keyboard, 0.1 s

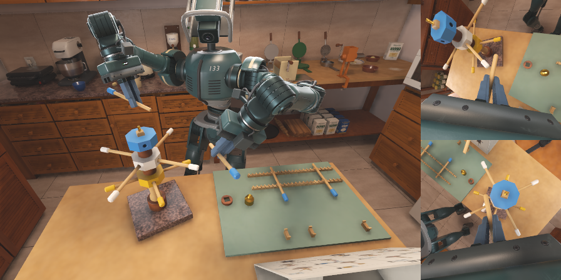R -226 262 590, 26 94 -23, -53 -6 -84, 9. L 11 347 451, -56 81 17, 83 53 19, 9. Base. Camera 655, -2 56 83, 100 3 0

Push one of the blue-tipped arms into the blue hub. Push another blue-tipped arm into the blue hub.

R> x9 L> x8 B 1 -6 -1.6
